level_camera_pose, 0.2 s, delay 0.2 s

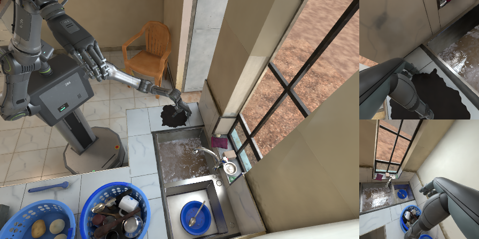R -270 445 532, 0 100 0, 84 0 -55, 114, tips 18 -13 147, 25 124 148, 5 125 149, -15 125 145, -33 123 122. L 116 1266 933, -21 97 -9, -97 -22 -10, 114, tips 18 8 148, 25 -119 149, 5 -130 149, -15 -121 145, -33 -118 125. Camera 2103, 7 81 58, 100 -8 0
R432611383500600500584500445114t500500500i500500500m500500500r500500500l500500500 L529816483479597491403478490114t500500500i500500500m500500500r500500500l500500500

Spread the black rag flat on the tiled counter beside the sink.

L531802483478597494403477499111m500510501l499499499
